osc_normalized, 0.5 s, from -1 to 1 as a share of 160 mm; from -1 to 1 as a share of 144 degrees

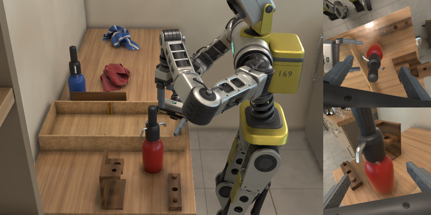R 354 113 143, 40 84 -36, 90 -43 0, 110. L 321 203 327, 1 0 -100, 48 88 0, 90. Base. Camera 241 1470 1070, 7 -85 -52, -100 -9 0

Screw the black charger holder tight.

[-0.045, -0.097, 0.201, 0.000, 0.000, 0.000, -1.00, -0.007, 0.006, 0.001, 0.000, 0.000, 0.000, -0.63, 0.000, 0.000, 0.000]
